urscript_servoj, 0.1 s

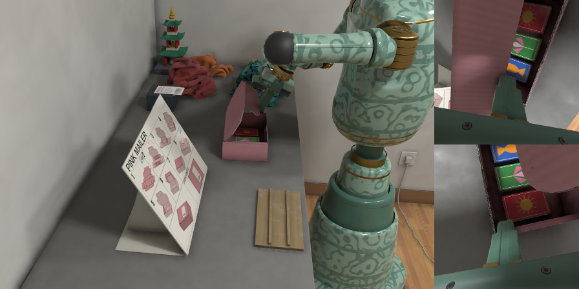R joints 22 32 -35 113 84 -94 -22, 398 -99 889, 11 54 -83, 99 3 16, 0. L joints 98 16 -113 122 85 -97 56, 397 43 973, 43 3 -90, -90 -5 -43, 0. Torso joints 380. Base. Camera 395 1504 1659, 9 -86 -50, -99 -12 2
servoj([0.3898, 0.5532, -0.6121, 1.9766, 1.4689, -1.6360, -0.3916]) # right
rq_move(255) # right
servoj([1.7040, 0.2876, -1.9655, 2.1354, 1.4843, -1.6897, 0.9749]) # left
rq_move(255) # left
set_torso([0.380])
set_base([0.000, 0.000, 0.0000])

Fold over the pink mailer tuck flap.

servoj([0.3875, 0.5490, -0.6167, 1.9648, 1.4635, -1.6358, -0.3968]) # right
servoj([1.6857, 0.3092, -1.9426, 2.0335, 1.4741, -1.6367, 0.8400]) # left
set_base([0.000, 0.000, 0.0001])
